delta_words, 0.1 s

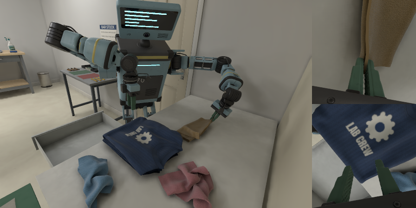R -108 324 657, 0 100 1, 48 1 -87, 39. L 397 484 829, -24 93 26, -64 -36 68, 5. Base. Camera 1353, 2 43 90, 100 -4 0

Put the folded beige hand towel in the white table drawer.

R up 1 L left 3 up 32 near 3 tipnear 2 cw 1 tipright 2 close 5 B500500500
